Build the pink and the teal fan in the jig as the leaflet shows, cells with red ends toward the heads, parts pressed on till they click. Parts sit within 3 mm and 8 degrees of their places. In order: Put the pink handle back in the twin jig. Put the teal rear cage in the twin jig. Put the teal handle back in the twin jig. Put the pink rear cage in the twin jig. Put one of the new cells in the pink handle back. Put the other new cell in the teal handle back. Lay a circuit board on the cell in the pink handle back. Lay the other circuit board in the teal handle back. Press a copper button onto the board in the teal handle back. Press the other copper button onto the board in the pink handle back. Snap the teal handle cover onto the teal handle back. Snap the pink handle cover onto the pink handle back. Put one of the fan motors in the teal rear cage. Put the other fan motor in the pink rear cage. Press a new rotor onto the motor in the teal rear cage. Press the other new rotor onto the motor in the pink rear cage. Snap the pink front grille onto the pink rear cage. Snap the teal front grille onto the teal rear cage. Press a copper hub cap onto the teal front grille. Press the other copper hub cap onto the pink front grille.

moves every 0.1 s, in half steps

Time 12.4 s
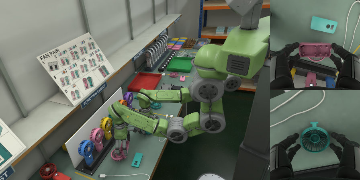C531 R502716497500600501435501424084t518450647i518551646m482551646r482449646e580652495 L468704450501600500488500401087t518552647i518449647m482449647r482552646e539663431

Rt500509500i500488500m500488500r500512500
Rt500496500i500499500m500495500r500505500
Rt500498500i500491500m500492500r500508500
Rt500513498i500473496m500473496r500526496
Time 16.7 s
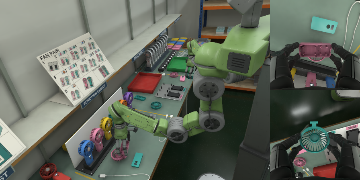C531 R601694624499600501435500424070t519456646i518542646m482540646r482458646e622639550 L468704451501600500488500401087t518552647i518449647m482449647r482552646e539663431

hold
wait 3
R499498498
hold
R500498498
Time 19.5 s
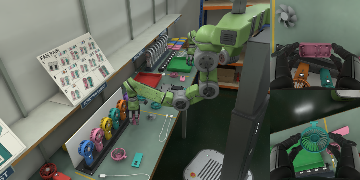C531 R616693685500600501436500424070t519456646i518542646m482540646r482458646e637639611 L484704511501600500489500401087t518552647i518449647m482449647r482552646e555663492

hold
hold
hold
hold
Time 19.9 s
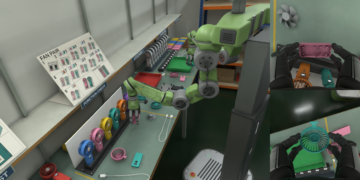C531 R616694686500600501435500424070t519456646i518542646m482540646r482458646e637639611 L484703512501600500489500401087t518552647i518449647m482449647r482552646e555663493

R499498498 L502500500
R491498504 L507500514500508500500
R479498510 L513498532500518500500
R463498516 L527498562500532500500
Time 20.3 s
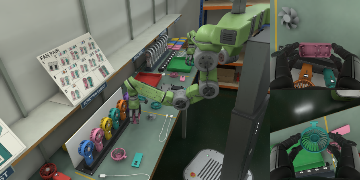C531 R614694687500600501435500424070t519456646i518542646m482540646r482458646e636638613 L485704514501600500483500401087t518552647i518449647m482449647r482552646e556663493

R450498521 L539498589500546500500
R455498518 L550498610500558500500
R469498511 L560498619502564500500
R486498505 L571498619502568500500
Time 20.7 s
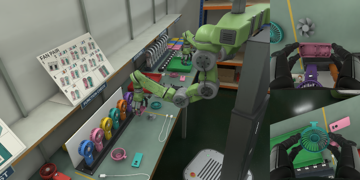C531 R605694691500600500436500424070t519456646i518542646m482540646r482458646e631635618 L495703536500600499447499415087t518552647i518449647m482449647r482552646e559663499

L578498615502568499500
Re500502502 L585498612502568499500e518488535
L588498607502566499500
L595498602502566500500
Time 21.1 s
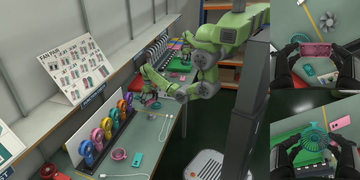C531 R605694691500600501435500424070t519456646i518542646m482540646r482458646e631635618 L511703559500600499414500449087t518552647i518449647m482449647r482552646e563662506

L598498599502564500500
L604500592500566498500
L609498587500566498500
L615500580502564499500
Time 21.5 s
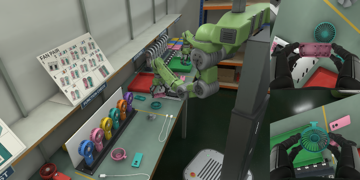C531 R605694691500600501435500424070t519456646i518542646m482540646r482458646e631635618 L532703579500600499400500493087t518552647i518449647m482449647r482552646e568661514

L616502574502562499500
L608508564502558499500e527508535
Re498492501 L597514551502550499500e526510531
R499498496e500488502 L566522532500534498500e518514521
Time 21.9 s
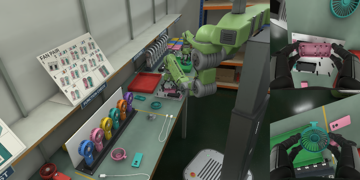C531 R605694691500600501436500424070t519456646i518542646m482540646r482458646e631635618 L555705593499600500406500534087t518552647i518449647m482449647r482552646e574663521

Re497492503 L535522516500520498500e506504512
L514516503
L502504499
hold
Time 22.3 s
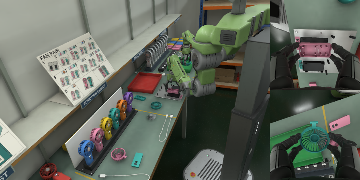C531 R605694691499600501435500424070t519456646i518542646m482540646r482458646e631634618 L560708595500600499409500542087t518552647i518449647m482449647r482552646e575663522

hold
L500498498502500500500
hold
L501504496
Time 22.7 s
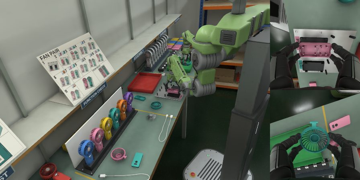C531 R605694691499600501435500424070t519456646i518542646m482540646r482458646e631634618 L560708596500600500409500542087t518552647i518449647m482449647r482552646e575663522

L499514494500502502500
L500522492
L499522494
L501522494
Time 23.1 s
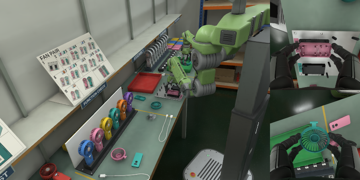C531 R605694691499600501435500424070t519456646i518542646m482540646r482458646e631634618 L560712595499600500410499543087t518552647i518449647m482449647r482552646e576665520

Ri501453485m501456484r501548484 L501522494
L501524494
L502530492
L502534490m500546491r500452491
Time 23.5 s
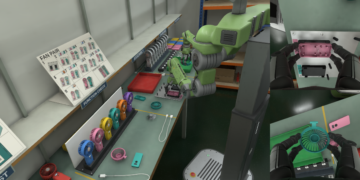C531 R605693691499600501436500424070t519456646i518542646m482540646r482458646e631634618 L560714595499600501410499543087t518552647i518449646m482449647r482553646e576666520

hold
Lt500473498i500544493m500544492r500453492
Li500542493m500543492r500455492
Lt500474498i500542494m500542493
L502522492t500487500i500522499m500522499r500477499
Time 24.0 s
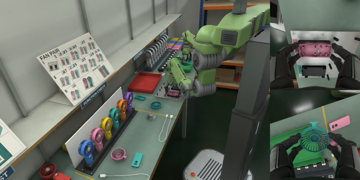C531 R605694691499600501436500424070t519456646i518542646m482540646r482458646e631634618 L560714595500600500410500543087t518553647i518449646m482449646r482553646e576666521

L501506496t500499500i500500501m500500501r500500501
L500500498t500501500i500499500m500499500r500501500
L500498498t500501500i500499500m500499500r500501500
Lt500502500i500499500m500499500r500501500
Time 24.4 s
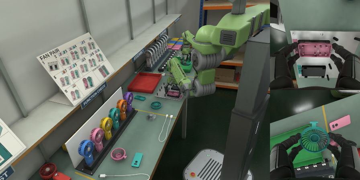C531 R605694691500600500435500424070t519456646i518542646m482540646r482458646e631634618 L560714595500600499410500543092t518554647i518446646m482447646r482554647e576666521

Lt500503500i500499500m500499500r500502500
Lt500507500i500492500m500493500r500507500
Lt500505500r500507500
L499492498m500495500r500505500
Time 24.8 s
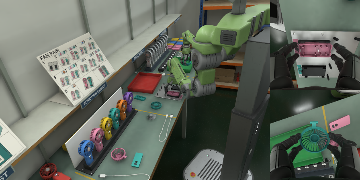C531 R605694691499600501435500424070t519456646i518542646m482540646r482458646e631634618 L560714595499600500410499543104t518560647i518441646m482441647r482560647e576666520

L499478498i500499501r500500499
L490464498500494500500r500499500
L476456498502484499500r500499500
L445460499509468496500t500492500i500507500m500506500r500495500
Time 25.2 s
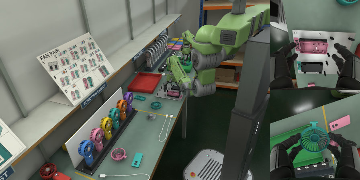C531 R605694691499600501435500424070t519456646i518542646m482540646r482458646e631634618 L558708595499600500408499539105t518561647i518439647m482440647r482560646e575663521

L408474499515448495500t500488500i500511500m500511500r500489500
L381488501521432497500i500511500m500512500r500487500
L368496502523424499500t500493500i500511500m500512500r500487500
L366498503524422502500t500496500i500511500m500512500r500487500
